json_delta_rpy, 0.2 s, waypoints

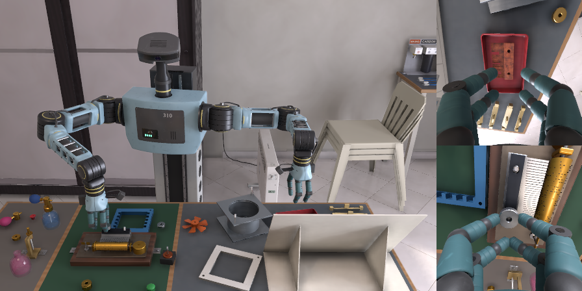R 517 -95 882, 0 0 -100, 95 31 0, 21, tips 19 -19 130, 19 18 130, -19 6 126, -19 -6 126. L 275 551 920, 0 0 -100, -94 -35 0, 31, tips 19 23 131, 19 -24 131, -19 -23 131, -19 23 131. Base. Camera 1536 478 1733, -88 -15 -45, -17 99 0

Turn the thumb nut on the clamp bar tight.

{"right": {"position": {"x": -12.0, "y": -0.1, "z": 0.5}, "rotation": {"roll": 0.0, "pitch": 0.0, "yaw": -36.9}, "grip": 0.05, "thumb": {"thumb_x": 0.1, "thumb_y": 15.7, "thumb_z": -5.9}, "index": {"index_x": 0.0, "index_y": -24.0, "index_z": -10.5}, "middle": {"middle_x": 0.0, "middle_y": -9.4, "middle_z": -5.0}, "ring": {"ring_x": 0.0, "ring_y": 10.0, "ring_z": -4.2}}, "left": {"position": {"x": -0.1, "y": 0.2, "z": 0.0}, "thumb": {"thumb_x": 0.0, "thumb_y": -0.4, "thumb_z": -0.1}, "index": {"index_x": 0.0, "index_y": 0.3, "index_z": 0.4}, "middle": {"middle_x": 0.0, "middle_y": 0.1, "middle_z": 0.0}, "ring": {"ring_x": 0.0, "ring_y": -0.5, "ring_z": -0.1}}, "base": {"forward": 0.1, "left": 0.0, "turn_left": 0.0}}
